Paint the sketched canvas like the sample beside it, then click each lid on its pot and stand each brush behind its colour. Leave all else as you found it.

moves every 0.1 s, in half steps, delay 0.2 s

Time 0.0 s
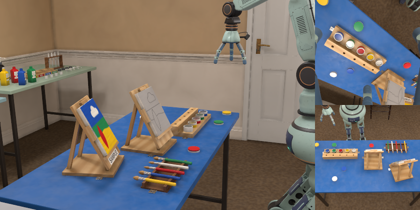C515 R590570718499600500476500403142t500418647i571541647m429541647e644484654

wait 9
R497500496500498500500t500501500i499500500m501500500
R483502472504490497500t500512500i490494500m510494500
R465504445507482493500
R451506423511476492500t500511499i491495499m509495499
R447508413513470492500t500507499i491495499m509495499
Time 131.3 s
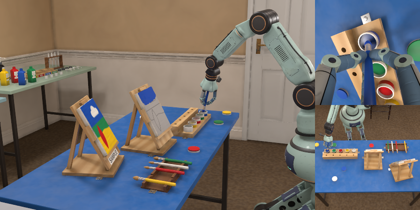C515 R562631745486594531526534410006t500490645i511506645m490505645e618521672

R502476494t499515491i476489484m524489483
R499452484502498498500t499513492i478490485m523490484
R491448458504494496500t499511494i480492488m520491487
R480456431506488494500t499511494
R473466411508484492500t499511494
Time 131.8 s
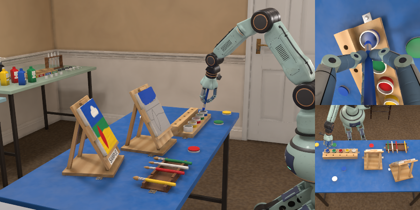C515 R562626743486594532527534410006t500491645i511506645m490505645e620519670

R469470403510482492500
R469472399512480494500
R466472397512478496500t499511493i480491487
R467472399512476498500t499512493i479490486m522491485
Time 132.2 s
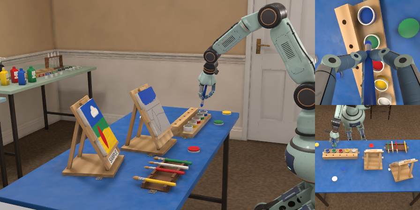C515 R556617723487592537540539417006t500490645i511506646m490505645e625512656

R465474401512476500500t499511493i480491487m520491486
R463474401512476502500t499511494
R461474403510476504500t499511494
R459476403510476508500
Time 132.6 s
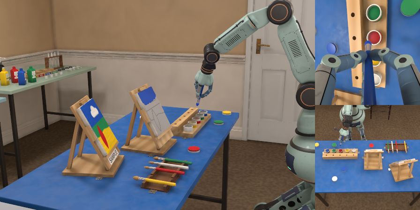C515 R549611701481588543554546430006t500490645i511506646m490505645e630509648

R457476403510476508500t499513492i478490485m523490484
R457476405508476508500t499516491i475488482m525488481
R455476406508476510500t499518490i473487480m527487479
R455476406506476512500t499517490
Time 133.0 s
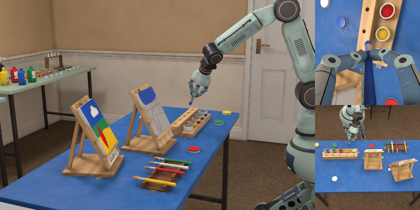C515 R539605681470583547563554444006t500490645i511506645m490505645e632508643

R455476408506478514500t499515491i475488482m525488481
R453476406504480514500t499517489i473487479m527487478
R453476406504480514500t499517489
R455474408503480516500t499515491i475488482m525488481
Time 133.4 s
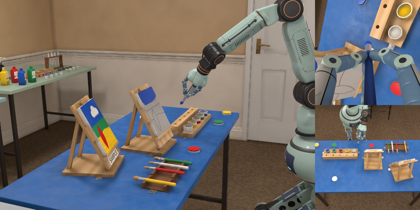C515 R529599660455577545566563459006t500491645i511506645m490505645e632508640

R457472407503480516500t499517490i473487480m527487479
R457470405503482516500t499517490
R457470407501482518500t499517490
R455470412499484518500t499514491i476489483m525489482
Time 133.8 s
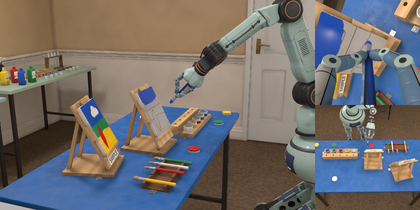C515 R520594642442571541564570469005t500491645i511506645m490505645e630509638

R455476421499486516500t499516490i474488481m526488480
R452490448498490512500t499517490i473487480m527487479
R449506478500494508500t499517490
R450518502500496504500t499514491i476489483m525489482
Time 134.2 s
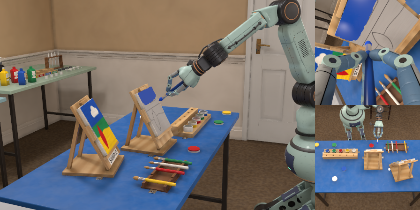C515 R510588623430563534558578476005t500491645i511506645m490505645e626511633

R454522514t499512492i478490485m523490484
R467518515t499510494i480491487m520491486
R478514511t499510494
R488506506t499511494
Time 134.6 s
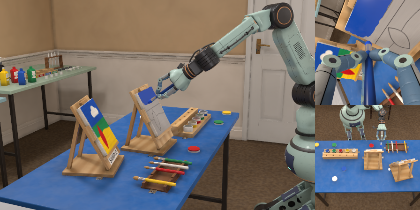C515 R499590621427561532556579477006t500491645i511506645m490505645e618515631

R496502502
Rt499512493i479491486m522491485
Rt499514492i476489484m524489483
R500502502t499517490i473487480m528487479
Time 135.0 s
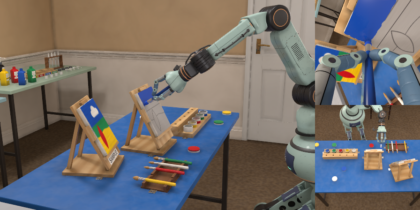C515 R496592623427561531556579477006t500491645i511506645m490505645e615516631

R506510506t499517490
R512518514t499517490
R517514531t499517490
R518504549t499517490
R520500557t499516490
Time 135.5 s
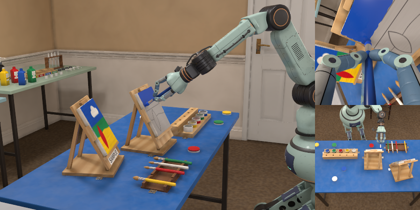C515 R498594624427560531556580478005t500491645i510506645m490505645e616516631

R520500559t499516490
R520502557t499516490
R522504559t499516490
R520502559t499516490
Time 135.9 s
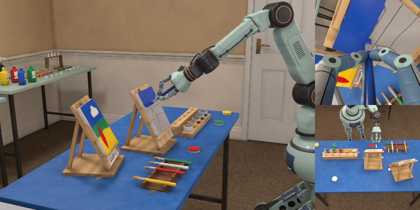C515 R502594635427560531556580478005t500491645i510506645m490505645e621513636

R518500557t499516490
R514492558t499516490
R510486558t499516490
R506484546t499516490m528487478
